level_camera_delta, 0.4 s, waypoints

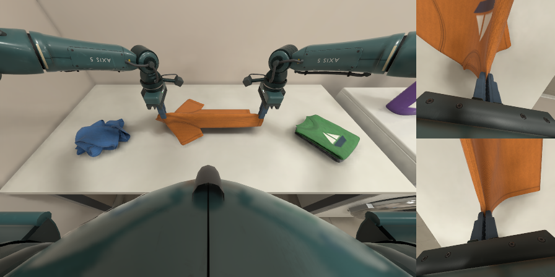R 214 380 418, 0 100 -1, 1 1 100, 3. L -179 381 419, 1 100 1, 1 1 -100, 4. Base. Head 0 52. Camera 1305, 0 79 62, 100 0 0

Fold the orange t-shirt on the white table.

R500471522500500501497 L500469522499500500496 B500500500 E500500
